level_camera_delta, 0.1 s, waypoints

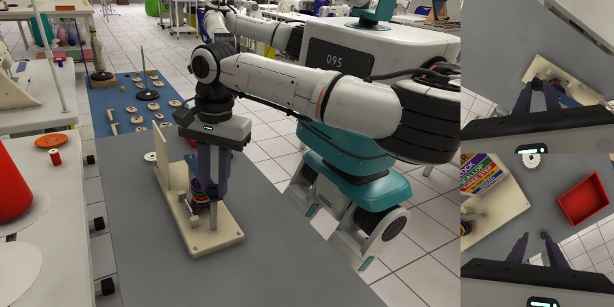R -12 425 781, 0 100 -1, 25 1 97, 47. L -20 386 469, 0 100 -1, -91 1 41, 28. Base. Camera 532, 2 54 84, 100 -4 0

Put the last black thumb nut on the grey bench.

R482470482500539500500 L499500501500444501472 B500500500
